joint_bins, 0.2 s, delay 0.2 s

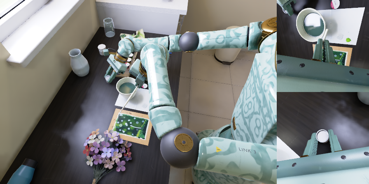R joints 82 10 -45 30 -126 65 -61, 788 -138 24, 45 47 -76, 72 -69 0, 28. L joints 103 8 -84 83 -137 99 -63, 596 -39 140, 30 -14 -94, -91 26 -32, 4. Torso joints 193. Camera 490 400 696, 14 -58 -80, -97 -22 -1

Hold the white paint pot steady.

128 128 128 128 128 128 128 60 121 128 145 112 134 112 133 0 128
